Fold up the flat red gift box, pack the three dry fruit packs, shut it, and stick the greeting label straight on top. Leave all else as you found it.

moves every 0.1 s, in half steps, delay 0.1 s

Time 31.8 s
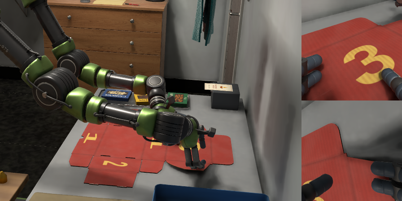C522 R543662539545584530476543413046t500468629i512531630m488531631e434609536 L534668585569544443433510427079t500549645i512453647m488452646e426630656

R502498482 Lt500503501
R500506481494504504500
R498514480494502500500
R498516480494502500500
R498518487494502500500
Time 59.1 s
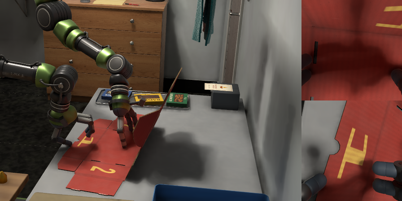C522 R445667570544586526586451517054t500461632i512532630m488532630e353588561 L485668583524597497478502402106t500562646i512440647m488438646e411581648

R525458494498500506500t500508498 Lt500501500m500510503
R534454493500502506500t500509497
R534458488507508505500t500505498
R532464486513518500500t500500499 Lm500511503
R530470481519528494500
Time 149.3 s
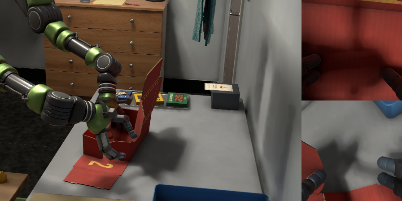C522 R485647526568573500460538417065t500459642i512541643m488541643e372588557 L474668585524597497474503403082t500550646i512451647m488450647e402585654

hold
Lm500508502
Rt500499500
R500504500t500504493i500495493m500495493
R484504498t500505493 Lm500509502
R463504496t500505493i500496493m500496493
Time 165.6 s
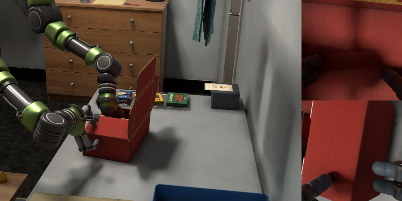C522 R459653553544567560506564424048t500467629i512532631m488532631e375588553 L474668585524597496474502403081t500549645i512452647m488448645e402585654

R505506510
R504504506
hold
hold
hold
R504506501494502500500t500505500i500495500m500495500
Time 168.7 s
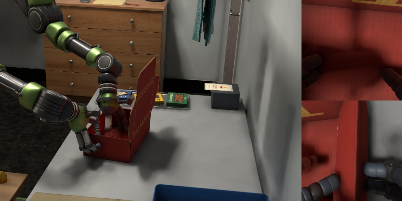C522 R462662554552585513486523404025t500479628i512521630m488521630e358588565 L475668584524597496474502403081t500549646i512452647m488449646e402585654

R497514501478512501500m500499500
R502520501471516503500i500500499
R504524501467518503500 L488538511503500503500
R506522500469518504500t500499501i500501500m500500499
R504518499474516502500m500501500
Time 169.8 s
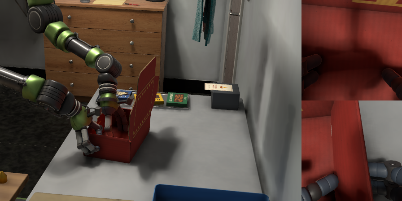C522 R462667553550585481471496404029t500476629i512522630m488522631e351587564 L475668584525597495474502403082t500549645i512452647m488449644e402585654

R501504496497502501500t500512494i500492496m500491496 L488520509t500477498i500518499m500521501
R500504494t500514493i500490496m500490496 L488512509t500470496i500520497m500527499
Rt500513493 L489504507t500473495i500516496m500527498
R499502496t500513493i500491497m500491497 L489496500t500485496i500509496m500523497
R499502497t500511495i500492498 L493484495t500498498i500501497m500514497
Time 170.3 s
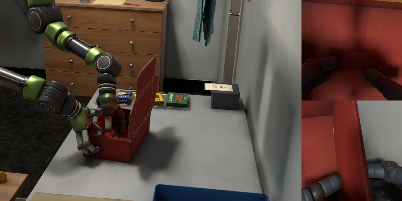C522 R462668553549585480470495405020t500481627i512518628m488518629e351587564 L474668586524597497474504404034t500522641i512475644m488466644e401585655

R497502497500500500500t500507497i500494499m500494498 L497470497t500522501i500483499m500489499
Rt500509496i500494498m500493498 L498460499
Rt500510495i500493498m500493498 L497470501i500486501
Rt500512494i500492497m500492497
Rt500511494
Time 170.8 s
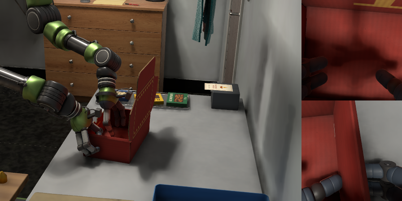C522 R462668552549585480470494405018t500482627i512517628m488517629e351587564 L474663585524597496474503404063t500541641i512460643m488460643e399586656

Rt500512494i500491497m500491497
R497498501
hold
hold
R500500500 L500472500
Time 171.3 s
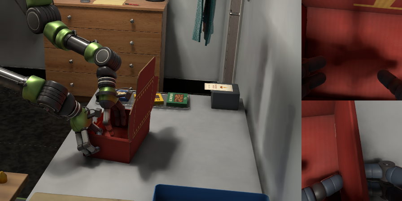C522 R462668552549585480470494405016t500483628i512516628m488516629e351587564 L474662585524597496474503403066t500542641i512459643m488459643e399586656

R500502500t500511494 L500444500
Rt500508496i500494499m500494498 L501412498500498500500
Rt500509496 L498398495499496502500
Rt500510495i500493498m500493498 L497410484496488505500
Rt500512493i500492497m500492497 L498436470494480511500
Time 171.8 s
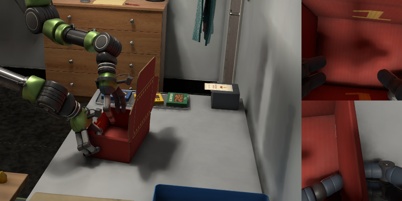C522 R462668552549585480470494405016t500483628i512516629m488516629e351587564 L474648584524597496475502403066t500542641i512459643m488459643e398586657

Rt500513493i500491497m500491497 L499466455491470514500
L498484446488464515500
L496494444486462516500
L495498443486462516500
L496502439488464517500
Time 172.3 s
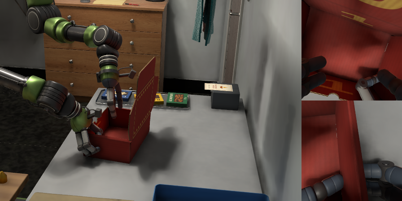C522 R462668552549585480470494405014t500484628i512515629m488515629e351587564 L473642574515599493499493400066t500542641i512459643m488459643e400585653

L495508437488468515500
L495516441492476510500
L493520449
L495516466497494501500
hold
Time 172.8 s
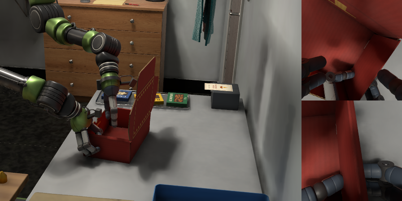C522 R462668552549585480470494405014t500484628i512515629m488515629e351587564 L472644561508599489519488403066t500542641i512459643m488459643e405583646

hold
hold
L499498502
hold
hold
L499498502
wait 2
Rt500510494i500493498m500493498 L500504500
Rt500509495i500494499 L501510496
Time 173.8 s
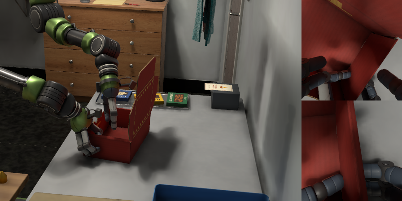C522 R462668552549585480470494405014t500484628i512515629m488515629e351587564 L472645560508599489519487403066t500542641i512459643m488459643e405582645

Ri500495499m500494499 L502518494
Rt500508496m500495499 L502522494
Rt500507496 L501524498
Ri500496499 L500520500
R499504502m500496499 L499516504500498500500
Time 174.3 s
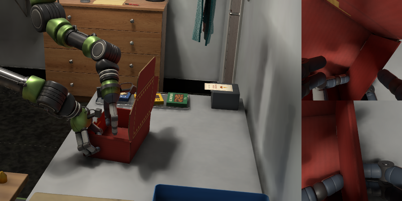C522 R462668552549585480470494405015t500483628i512515629m488515629e351587564 L473649559508599489519488403066t500542641i512459643m488459643e406581644

L501514504
L501514504
R497506501 L500516506
Rt500506497 L500518506
L500518506
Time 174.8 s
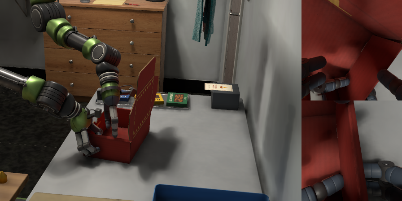C522 R462668552549585480470494405015t500484628i512515629m488516629e351587564 L473651559508599488520486403066t500542641i512459643m488459643e407581644

L500518506t500500501
hold
Lt500500502
R499504502
hold
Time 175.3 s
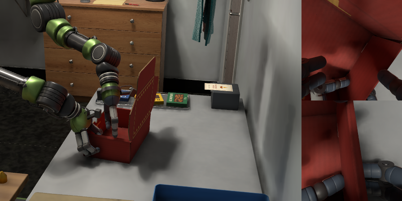C522 R462668552549585480470495405014t500484628i512515629m488515629e351587564 L473651559509599486519485403066t500542641i512459643m488459643e406581644

hold
L501520504
L500522506
L500524506
R499506502 L500528506
Rt500506497i500495499m500495499 L500532506
L500534506t500501502
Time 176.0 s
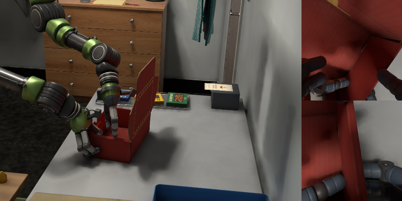C522 R462668552550584480470495405013t500485628i512515629m488515629e351587564 L473651559509599485519484403065t500542641i512459643m488459643e406581644

L499536508
Rt500504498m500495498 L499538508
Rt500503499i500494498m500494498
Ri500493498m500493498 Lt500503503
Rt500502499i500494498m500494498
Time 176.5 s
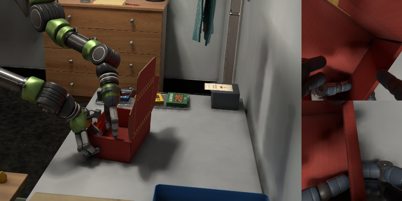C522 R461668552550584480470495405007t500490626i512514629m488514629e352587564 L473652559509598484519482404064t500540641i512459643m488459643e406582645

hold
Rt500503499 Lt500504503
Rt500502500i500495499m500495499
Rt500501500i500496499m500496499 L498536506t500505502
L498538506t500505502
R501506503t500500501i500497499m500497499 L498542506
L498544506
Rt500499500 L498548506
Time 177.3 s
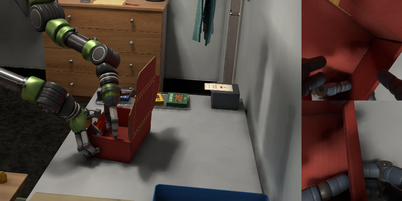C522 R461668552550584480470495405007t500490626i512514630m488514630e352587564 L473652559510598483519481404065t500541641i512459643m488459643e406582645

R501508503 L498550506t500505503
Rm500497499 L500552506
Rt500499501 L499554508
R501508503497500501500i500497499
hold
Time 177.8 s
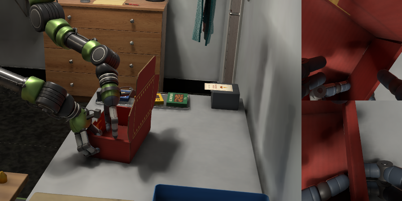C522 R461668552550584480470495405008t500489627i512514630m488514630e352587564 L473652559510598481519480404065t500542641i512459643m488459643e406582645

hold
hold
Rt500502499i500496498m500496498 L498548506
Rt500507495i500492496m500492496 L498546506
R501508503500500500500t500512492i500488494m500488494 L499538504
Ri500488494m500488494 L498534506t500503504
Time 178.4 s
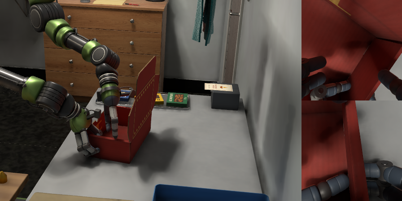C522 R461668552549584479470494405007t500490627i512514630m488514630e352587564 L473653559510598481519479404066t500543641i512459643m488459643e406582645

Rt500510494i500487494m500487494 L499528504
Ri500487494 L499526504
L501526504
Lt500502502
Lt500502501
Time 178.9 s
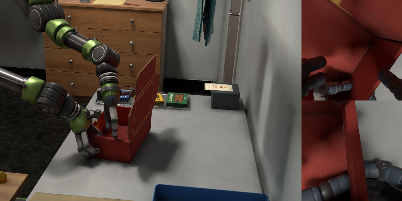C522 R461668551549585479470494405004t500491626i512513630m488512630e352587564 L473652559510598483519481404067t500543643i512459643m488459643e406582645

L499528504
hold
Lt500499500
Lt500498500
Lt500497500
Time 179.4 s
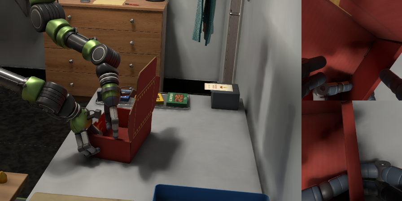C522 R461668551549584479470494405003t500491626i512512629m488512629e351587564 L474652559510598485520483403069t500545643i512459643m488459643e406582645

hold
Lt500496500
Rt500507496i500490495m500490495 L497526508t500496500
Rt500506497i500491496m500491496 L497528508t500495500
L497530509t500495501
Rt500505498i500492497m500492497 L497534509t500495501
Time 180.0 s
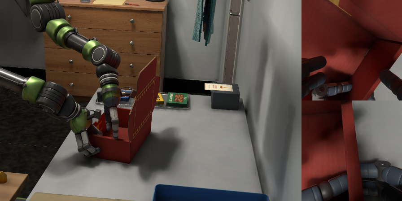C522 R461668551549584479470494405004t500491626i512512629m488512629e351587564 L474653559510598485520483403068t500544641i512459643m488459643e406581644

L498536512t500495502
L498540512t500494502
Ri500493497 L497540514
Rt500505497m500493497 L497542514
Lt500493502
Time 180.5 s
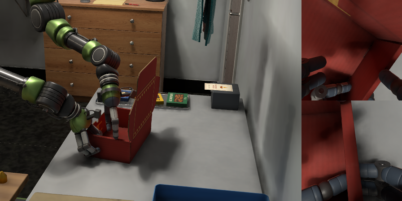C522 R461668551549584479470494405004t500490627i512512630m488512630e351587564 L474653559510598483519482404068t500544641i512459643m488459643e406582645

Lt500492502
hold
Lt500491502
hold
R504502499 Lt500490502
hold
Lt500489502
hold
Lt500488502
hold
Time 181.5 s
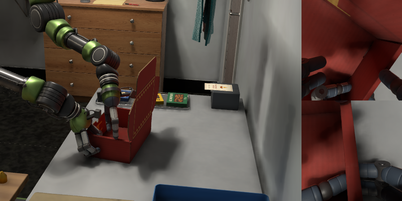C522 R461668551549584479470494405004t500490627i512512630m488511630e352587564 L474653559511598482519480404067t500544642i512459643m488459643e406582645

hold
Lt500488501
Ri500494497m500494497 Lt500487501
R502504501t500502499i500497499m500497499 L496538511
R501506503t500499500i500500501m500500501 L496532511
Rt500498500i500502500m500502500 L497522509
Rt500497500i500503500m500503500 L495510507t500487500
Rt500496500i500504499m500504499 L495498507
Rt500490501i500509500m500509500 L494486504t500487499
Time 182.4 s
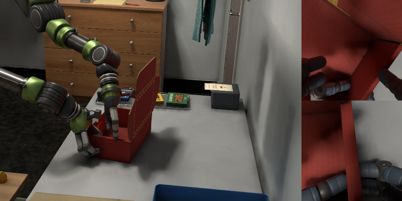C522 R461669552549585479470494405009t500488627i512514630m488514630e351587564 L474652558510598484519482403066t500543643i512459643m488459643e406582645

R497490501t500480501i500516500m500516500 L493472513
R495474502t500473504i500517504m500518504 L495454526t500495499
R494454504502500501500t500483504i500513504 L500446549t500506500
R498440506503498503500t500494503 L508448575t500510500
R503432503507496505500 L515460596t500510500
